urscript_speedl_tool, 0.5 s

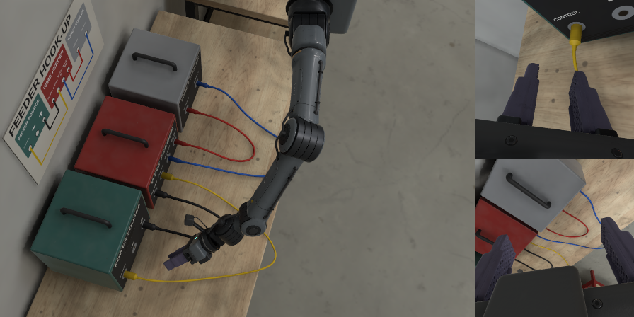R -177 1361 1209, -3 99 -13, 85 9 52, 94. L -155 1727 450, -80 52 -30, 21 71 67, 34. Base. Camera 1913, 2 91 41, 100 -2 0

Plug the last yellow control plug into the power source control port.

speedl(in_tool([0.000, 0.000, 0.000, 0.00, 0.00, 0.00]), a=5) # right
rq_move(0) # right
speedl(in_tool([-0.005, -0.018, -0.054, 0.00, 0.00, 0.00]), a=5) # left
rq_move(163) # left
set_base([0.000, 0.000, 0.000])
